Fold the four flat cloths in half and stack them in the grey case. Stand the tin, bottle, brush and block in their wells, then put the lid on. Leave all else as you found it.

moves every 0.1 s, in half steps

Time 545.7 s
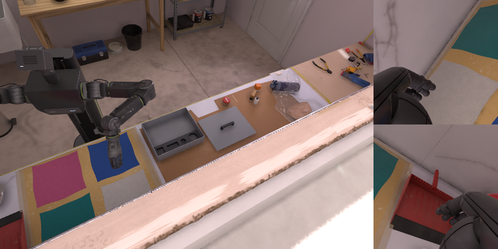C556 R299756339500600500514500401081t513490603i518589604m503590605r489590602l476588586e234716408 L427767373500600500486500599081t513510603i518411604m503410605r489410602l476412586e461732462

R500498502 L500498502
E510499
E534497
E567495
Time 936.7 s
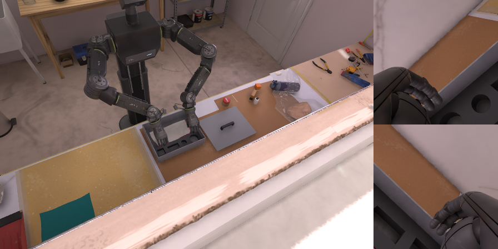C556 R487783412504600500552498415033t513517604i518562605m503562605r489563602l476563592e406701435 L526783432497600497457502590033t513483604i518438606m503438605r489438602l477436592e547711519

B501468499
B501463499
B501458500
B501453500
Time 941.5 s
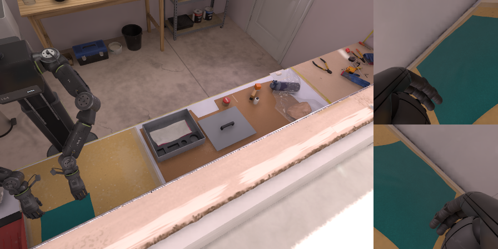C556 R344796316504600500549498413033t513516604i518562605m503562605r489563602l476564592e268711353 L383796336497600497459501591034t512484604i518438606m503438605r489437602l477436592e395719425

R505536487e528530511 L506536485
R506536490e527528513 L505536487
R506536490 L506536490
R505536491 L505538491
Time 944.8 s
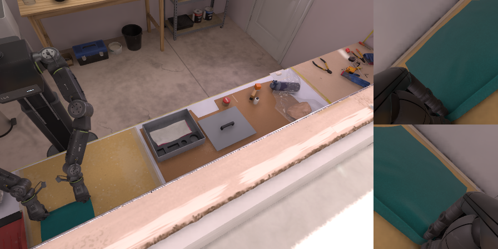C556 R345809313504600500549498413000t513529606i518541605m503538605r489538602l476540592e274724357 L385809332497600497459502591000t513472606i518458605m503460606r489462602l476460592e385729420

Rt500511497i499498500m500498499 Lt502475490i499512495m501507496
Rt501519493i499493498m501496498 Lt502473489i499513494m501507496
Rt502528489i498487495m501494497
Rt503530488i498487494
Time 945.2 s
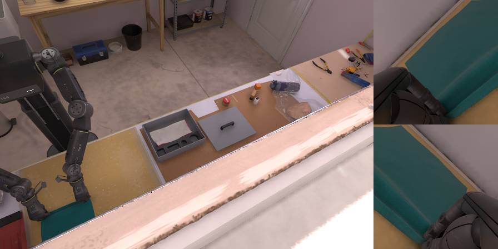C556 R346809313504600500549498413000t513531606i518541605m503538605r489538602l476540592e274724358 L385809332497600497459502591000t513469606i516457605m502461605r489462602l476460592e385729420

hold
hold
Rm501495497
R499502502t501525489i496488494 L501502503501500498500t502476490i501514494m502506497
R499494502t501524490i496488495 L502494501t502477491i501513495
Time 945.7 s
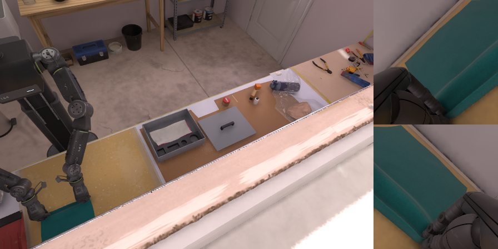C556 R346809313504600500549498413000t514534606i521541605m503538605r489538602l476540592e274724358 L385809332497600497459502591000t513469606i516457606m502461605r489462602l476460592e385729420

R500486500t501523491i495489495m501495497 L501486498t502478491m502505497
R500476500t501521492i494491496 L501478498i499512495
R500470500500502500500m501496498 L501472498t501479491e505480496
R501468498t501520492 L503468499t501479492
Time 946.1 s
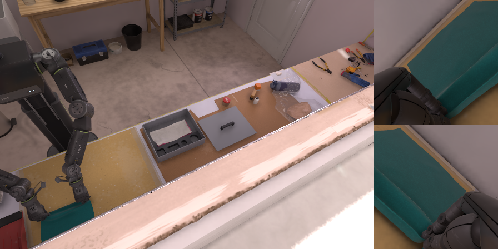C556 R346807312504600500549498413000t513536605i521541605m504537605r489538602l476540592e273722356 L385808331498600497459502591000t514470606i517458605m505461605r489462602l476460592e386727420

R502468497 L503468499i500511496m499505498
R503470495t503518493 L504470497
R501472494 L505470496t501479492
R501472494 L506472494
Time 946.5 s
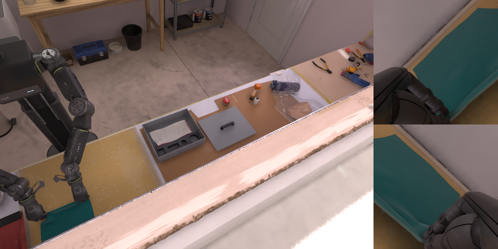C556 R347802311504600500549498413000t512537605i519541605m505536605r489538602l476540592e273719356 L386803330498600497459502591000t514470606i519458605m503461606r489462602l476460592e387724420

R503474495 L505474496
R502478497 L505478496
R502484497 L503484499
hold
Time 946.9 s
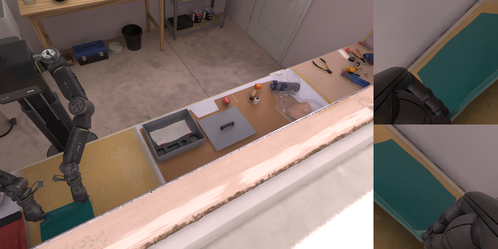C556 R347798310504600500549498413000t512537605i519541605m505536605r489538602l476540592e273717355 L387798329498600497459502591000t514470606i519458605m502462606r489462602l476460592e388722419

hold
hold
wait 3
R499494502 L499494502
R500488500 L500488500
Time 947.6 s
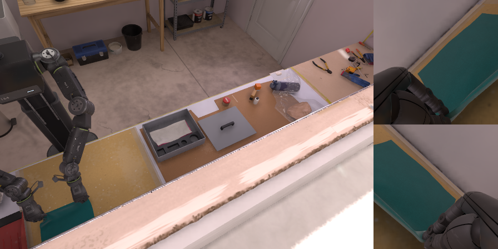C556 R348798310504600500549498413000t512537605i519541605m505536605r489538602l476540592e273717355 L387798329498600497459502591000t514470606i519458605m502462606r489462602l476460592e388722419

R500480500 L499480497
R500474500502500501500e505482498 L501472498
R501466498 L500464500502500501500
R501460498 L500458500
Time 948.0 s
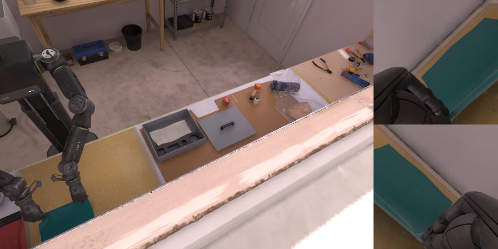C556 R348793309504600501549499413000t512537605i519541605m505536605r489538602l476540592e273714355 L387793328498600497459501591000t514470606i519458605m502462606r489462602l476460592e389720419

R501452498 L500452500
R501446498 L500446500
R500442500502502501500 L502440501502500501500e510464499
R500438500 L501438503
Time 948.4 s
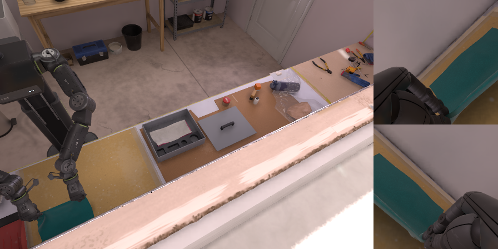C556 R348786308503600501548499413000t512537605i519541605m505536605r489538602l476540592e271709353 L387786327497600498459501591000t514470606i519458605m502462606r489462602l476460592e391715420

R499436502 L501434503
R499434502e496464495 L500434504
R497436505e493460496 L499434506500498500500
R496436507 L498436508
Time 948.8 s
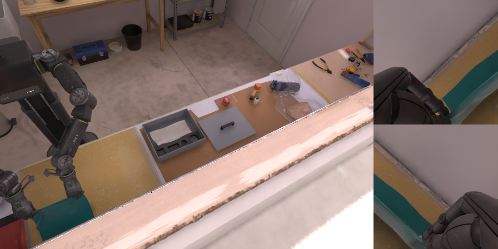C556 R349775308503600501548500412000t512537605i519541605m505536605r489538602l476540592e269703353 L387774327497600498458500591000t514470606i519458605m502462606r489462602l476460592e394709421

R493436512 L495436513
R493436517 L492436518
R490436522500498500500 L489434524
R487434527 L486436529500498500500
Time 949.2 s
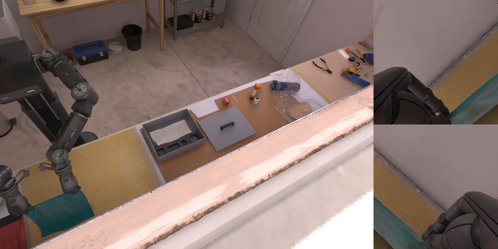C556 R348764311503600501548500412000t512537605i519541605m505536605r489538602l476540592e266697352 L386764330497600498458500591000t514470606i519458605m502462606r489462602l476460592e397703423

R485436531 L485438535
R483438534502498501500e477458501 L483438539e518460521
R482440536 L482440540502498501500
R481442538502496501500 L482442540
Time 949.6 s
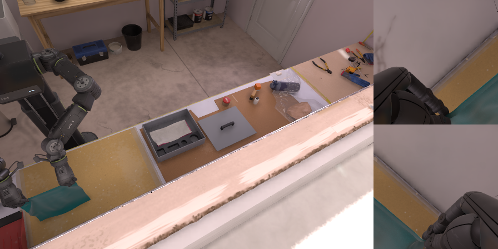C556 R345754316503600502549500413000t512537605i519541605m505536605r489538602l476540592e261690352 L384754336497600498456501590000t514470606i519458605m502462606r489462602l476460592e401696428

R480446539 L479448541
R480450539 L479450541
R480454539 L479454541
R480458539 L481456542500498500500
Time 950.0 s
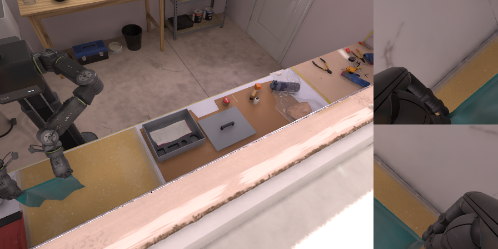C556 R342746322503600502550500413000t512537605i519541605m505536605r489538602l476540592e256684352 L380746342497600498456500590000t514470606i519458605m502462606r489462602l476460592e403691432

R479460543 L479462546
R478462545499498502500 L478462547
R477464546e477472508 L476464548e510474524
R475464550e477472508 L475464550
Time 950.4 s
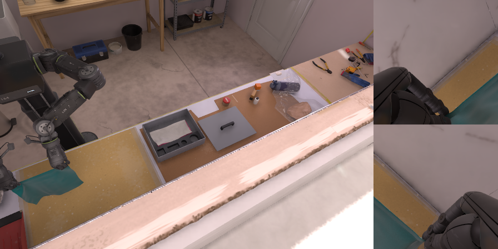C556 R339740329503600501551500414000t512537605i519541605m505536605r489538602l476540592e251680353 L377740349497600498455501589000t514470606i519458605m502462606r489462602l476460592e406688437

R474466552e475472509 L473466553
R473468553 L473468556502498501500
R473472553 L472472555
R474474552 L475476553e505474523
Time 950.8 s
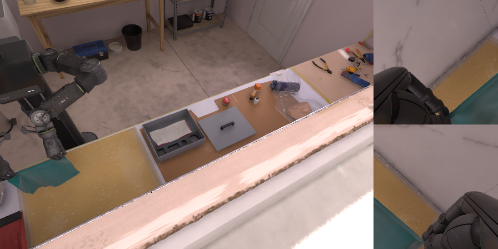C556 R335735338503600501551500414000t512537605i519541605m505536605r489538602l476540592e247676355 L373735358497600498455500589000t514470606i519458605m502462606r489462602l476460592e408684442

R476478548 L476480548e500466521
R476482544 L478482545e500466521
R479486538 L480486539e498472515
R482490533502498501500 L483488534e498476512
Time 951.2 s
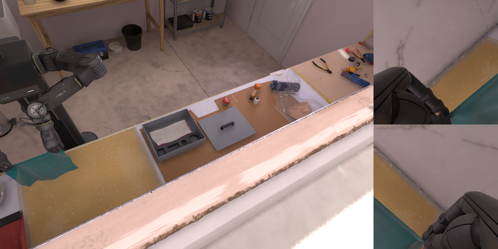C556 R331732344503600501551500414000t512537605i519541605m505536605r489538602l476540592e243673356 L369732365497600498454500589000t514470606i519458605m502462606r489462602l476460592e408679445

R485492528 L486492529e495478509
R488494521 L489492524e495478509
R492496514
R495496509500500500500
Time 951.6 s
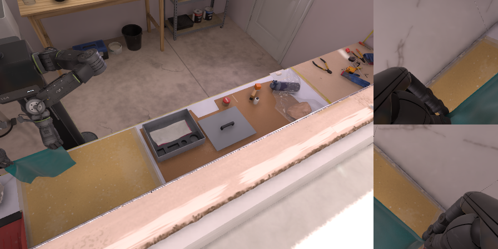C556 R329731348502600502552500414000t512537605i519541605m505536605r489538602l476540592e242672356 L368731368497600498454500589000t514470606i519458605m502462606r489462602l476460592e408675447

hold
hold
hold
R499500502
